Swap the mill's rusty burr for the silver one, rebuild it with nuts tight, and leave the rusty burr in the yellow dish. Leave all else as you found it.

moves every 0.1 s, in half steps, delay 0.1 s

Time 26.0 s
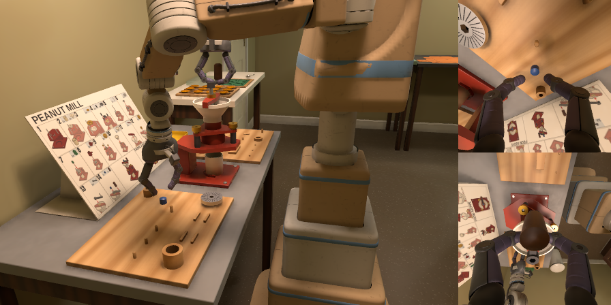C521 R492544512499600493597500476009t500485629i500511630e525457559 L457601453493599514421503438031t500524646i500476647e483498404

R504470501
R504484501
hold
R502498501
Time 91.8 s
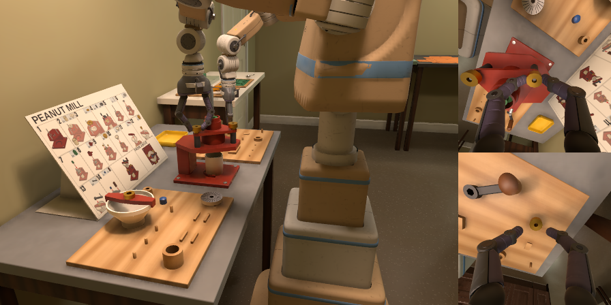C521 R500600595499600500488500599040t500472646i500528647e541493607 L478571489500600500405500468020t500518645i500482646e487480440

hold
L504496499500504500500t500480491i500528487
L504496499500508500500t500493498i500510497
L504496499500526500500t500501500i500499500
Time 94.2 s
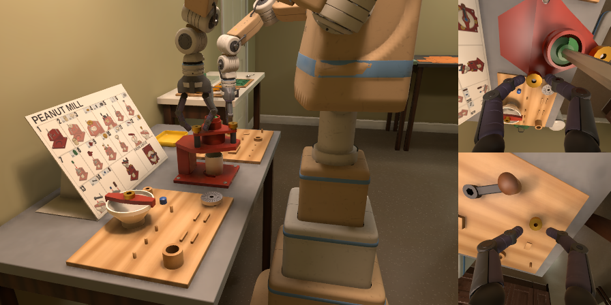C521 R500600595499600500488500599040t500472646i500528647e541493606 L478571489500600500600500491033t500526646i500476646e495465446

hold
hold
L504496499t500496500i500504500
hold
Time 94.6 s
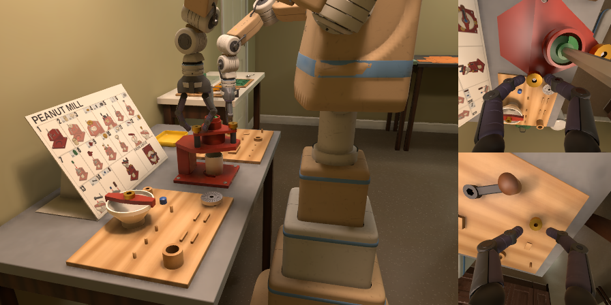C521 R500600595499600500488500599040t500472646i500528647e541493607 L478571489500600500600500491031t500524646i500476646e495465447

L501496498500498502500t500496500i500504500
L501498498500492502500t500496500i500499500
L501498498500474500500t500496500i500499500
L501498498502452500500t500496500
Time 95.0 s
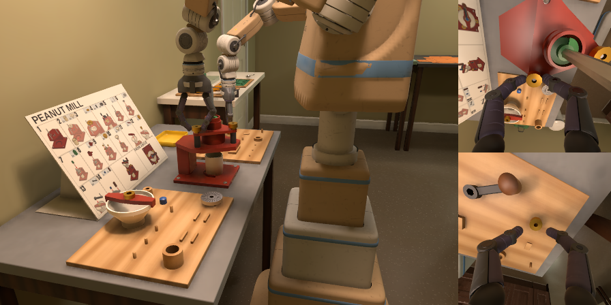C521 R500600595499600500488500599040t500472646i500528647e541493607 L478571489500600500600500499025t500519646i500478647e495466446

L501498498502422500500t500498499i500505499
L501498496500400500500t500493497i500513496
L501498498500390500500t500488495i500520493
L501496498500388500500t500486494i500520492
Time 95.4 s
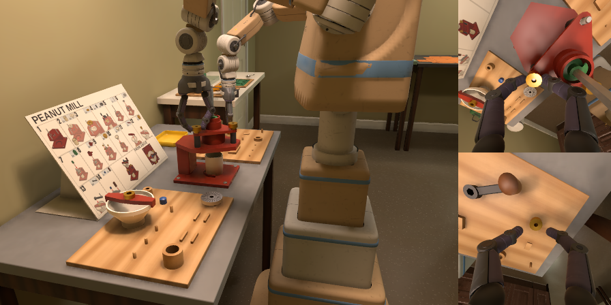C521 R500600595499600500488500599040t500472646i500528647e541493606 L478571489500600500571500570021t500518645i500480646e491470444

L501496498500388500500i500520493
L503496497500388500500t500486495
L503496497500388500500
L503496497500390500500
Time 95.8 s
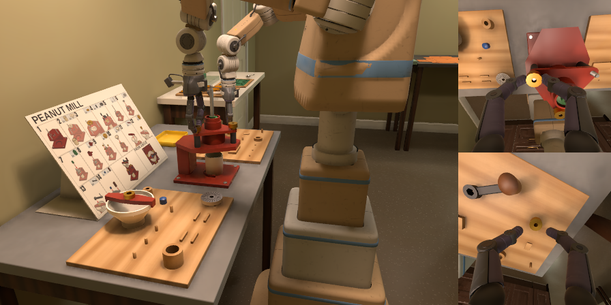C521 R500600595499600500488500599040t500472646i500528647e541493607 L478571489500600500507500600021t500518645i500481646e489475441

L503496497500388500500
L503496497500388500500
L503496497500388500500
L503496497500388500500e498510500
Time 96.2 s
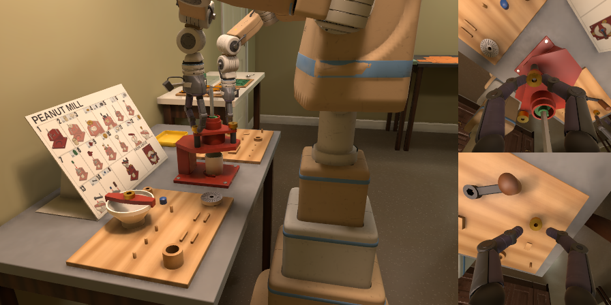C521 R500600595499600500488500599040t500472646i500528647e541493607 L478571489500600500430500572021t500518646i500481646e487480440

L503496497500388498500e501502504
L503496497500388498500e501500504
L504496499500388500500e500500502
L504496499500396500500e500502502
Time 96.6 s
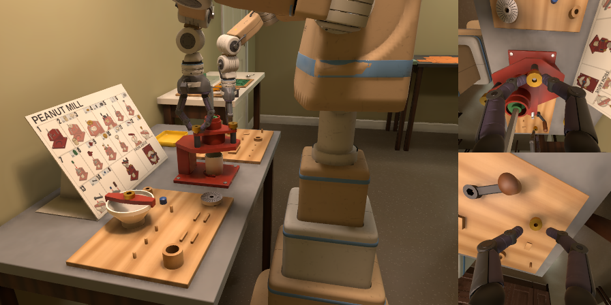C521 R500600595499600500488500599040t500472646i500528647e541493607 L478571489500600500400500498021t500519646i500481646e487480440

L504496499500432500500
L504498499500474500500
hold
hold
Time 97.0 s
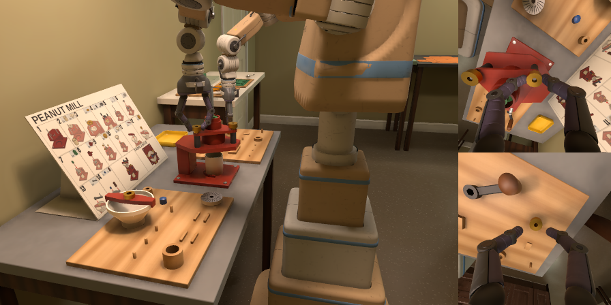C521 R500600595499600500488500599040t500472646i500528647e541493607 L478571489500600500405500468021t500519646i500481646e487481440

Lt500490496i500514495
L504496499502508500500t500496499i500505499
L504496499502528500500t500501500i500499500
L504498499500552500500t500503500i500497500
L503498497500580500500t500504500i500495500e509478512
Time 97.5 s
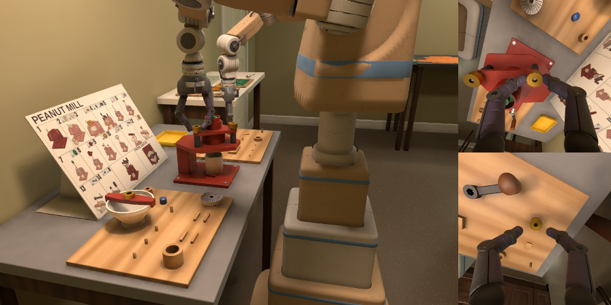C521 R500600595499600500488500599040t500472646i500528647e541493607 L478571489500600500402500481023t500521646i500480647e487480440

L501498498500600500500
L501496498500610502500
L501496498502612501500t500501500i500499500
L503498495502610500500
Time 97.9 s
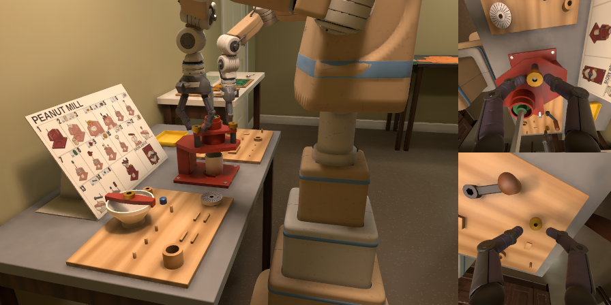C521 R500600595499600500488500599040t500472646i500528647e541493607 L478571489500600500415500552031t500524646i500476647e489474441

L501498496500612500500
L501496498500614500500t500501500
L501496498500612500500i500499500
L501498498500614502500e509488510
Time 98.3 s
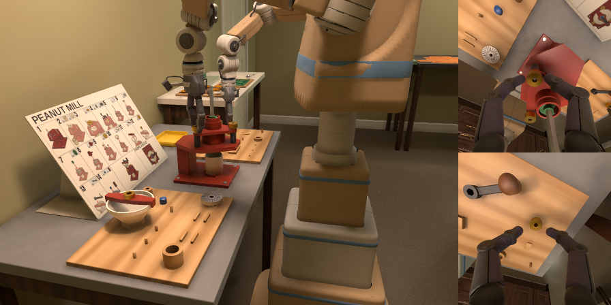C521 R500600595499600500488500599040t500472646i500528647e541493607 L478571489500600500481500598032t500525646i500476647e492470444

L503498497500612502500e501500504
L501498498500614500500e498506500
L501498496500614500500
L503498497500614500500e500502502
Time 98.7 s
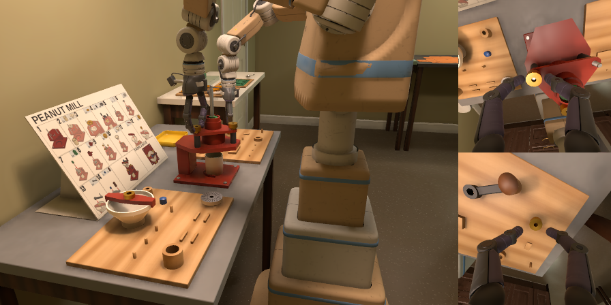C521 R500600595499600500488500599040t500472646i500528647e541493607 L478571489500600500560500580031t500523646i500475647e492469444

L506498499500612500500
L506500499500610500500
L501498498500604500500
L501496498500566500500
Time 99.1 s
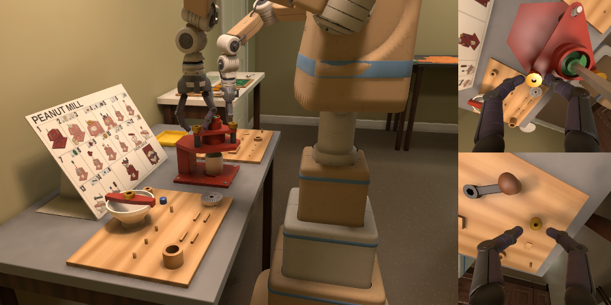C521 R500600595499600500488500599040t500472646i500528647e541493607 L478571489500600500600500502033t500525646i500475647e494467446

L501496496500524500500
hold
L501498498
hold
